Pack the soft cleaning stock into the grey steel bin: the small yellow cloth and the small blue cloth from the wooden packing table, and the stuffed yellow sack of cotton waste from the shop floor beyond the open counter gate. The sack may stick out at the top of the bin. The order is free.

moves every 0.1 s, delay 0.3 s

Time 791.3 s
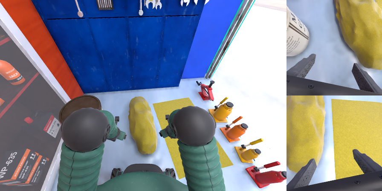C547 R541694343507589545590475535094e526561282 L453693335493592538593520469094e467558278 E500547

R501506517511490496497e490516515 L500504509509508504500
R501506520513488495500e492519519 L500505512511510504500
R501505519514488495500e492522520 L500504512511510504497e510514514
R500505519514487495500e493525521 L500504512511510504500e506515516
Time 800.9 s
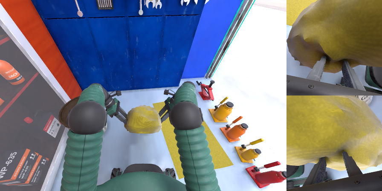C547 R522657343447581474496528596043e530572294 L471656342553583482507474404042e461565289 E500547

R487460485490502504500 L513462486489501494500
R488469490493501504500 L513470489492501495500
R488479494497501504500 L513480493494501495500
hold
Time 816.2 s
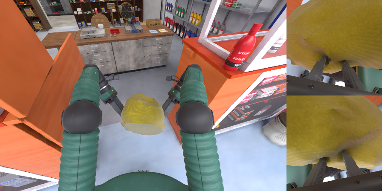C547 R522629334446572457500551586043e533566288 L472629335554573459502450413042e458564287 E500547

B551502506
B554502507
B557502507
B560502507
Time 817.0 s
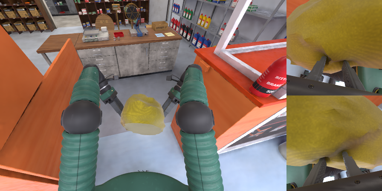C547 R522629334446572457500551586043e533566286 L472629335554573459502450413042e458564285 E500547

B569503509
B570503509
B572503509
B573502509
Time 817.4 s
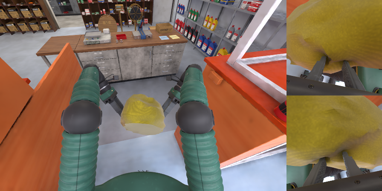C547 R522629334446572457500551586043e533566286 L472629335554573459502450413042e458564285 E500547

B573502509
B574503510
B574503510
B574503509
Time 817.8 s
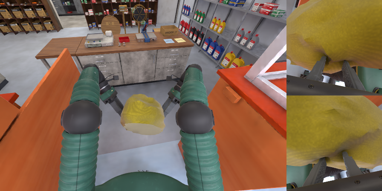C547 R522629333446572457500551586043e533566285 L472629334554573459502450413042e458564284 E500547

B574503509
B574503509
B573503509
B572503509
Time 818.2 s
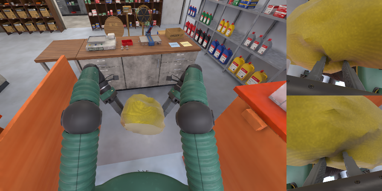C547 R522629333446572457500551586043e533566285 L472629335554573459502450413042e458564284 E500547

B572503509
B571503509
B569503509
B567502509
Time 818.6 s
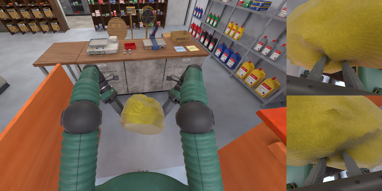C547 R522629333446572457500551586043e533566285 L472629334554573459502450413042e458564284 E500547

B565502508
B563503508
B561503508
B559502508
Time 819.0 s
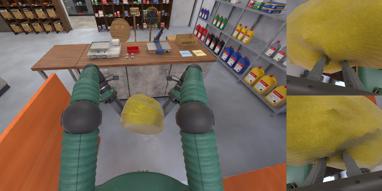C547 R522629333446572457500551586043e533566286 L472629334554573459502450413042e458564285 E500547

B557502507
B554502507
B550502506
B547502506
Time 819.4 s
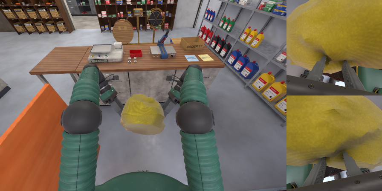C547 R522629333446572457500551586043e533566286 L472629334554573459502450413042e458564285 E500547

B545501506
B542501505
B538501505
B534502504
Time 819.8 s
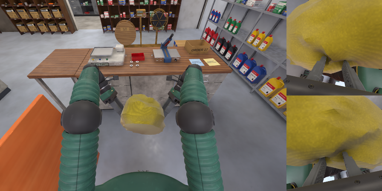C547 R522629333446572457500551586043e532566287 L472629334554573459502450413042e458564286 E500547

B531501504
B528501504
B524501503
B519501502
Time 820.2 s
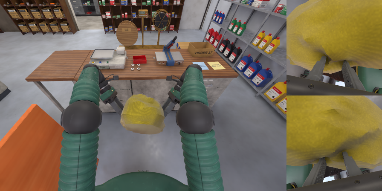C547 R522629333446572457500551586043e532566287 L472629334554573459502450413042e458564286 E500547

B515500502
B512500502
B508500501
B504500500
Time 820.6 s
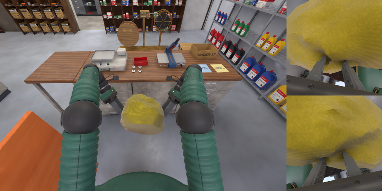C547 R522629333446572457500552586043e532566288 L472629334554573459502450413042e458564287 E500547

hold
hold
hold
hold
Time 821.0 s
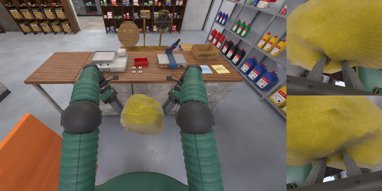C547 R522629333446572457500552586043e532566289 L472629334554573459502450413042e458564288 E500547

R500499499500500500500 L500499499500500500500
hold
R489497498 L512497497
R482496498 L519496496
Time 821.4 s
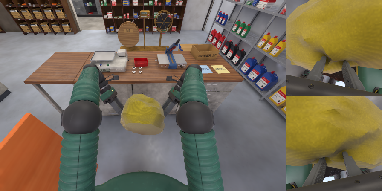C547 R522629333447573456500552586043e532566289 L471629335554574459502450413042e458564288 E500547

L515496496
R490496498 L511496497
hold
hold
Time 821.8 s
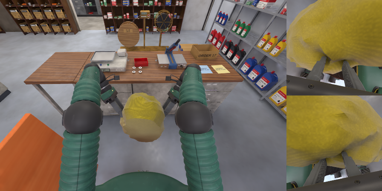C547 R522629334448574456501552586041e532567290 L471629335552575458503450414042e458564289 E500547

hold
hold
B501499501
B503497505
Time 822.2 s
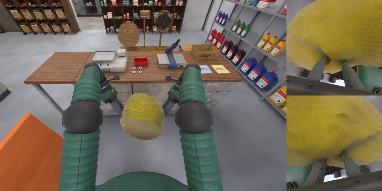C547 R522629333449574456500552586041e532567290 L471629335552575459503450413042e458564289 E500547

B506493512
B510489519
B514485525
B518481531
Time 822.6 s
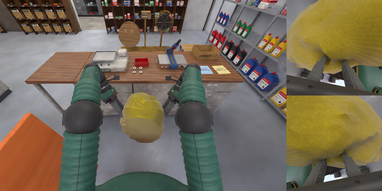C547 R522629334449574456500552586041e532567290 L471629335552575459503450414042e459565289 E500547

B521478538
B524475544
B528472549
L511496497 B531469554
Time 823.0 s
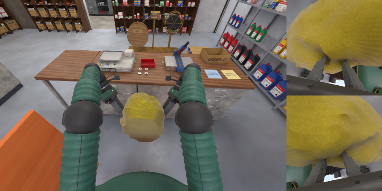C547 R522629334449574456500552586041e532567289 L472629335552575459503450413042e459565288 E500547

B534466559
B536464564
B539462568
B541459571
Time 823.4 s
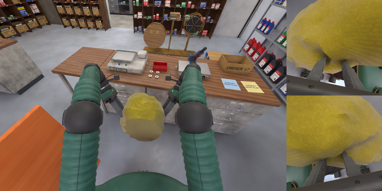C547 R522629334449573456500552586041e532567287 L471629335552575459503450413042e458564288 E500547

B543458575
B544457578
B546455579
B547454581
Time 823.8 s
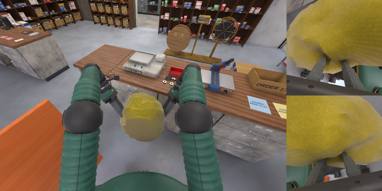C547 R522629334449573456500552585041e531567287 L471629335552575459503450413042e458564288 E500547

B548454582
B548454583
B548454583
B548454582
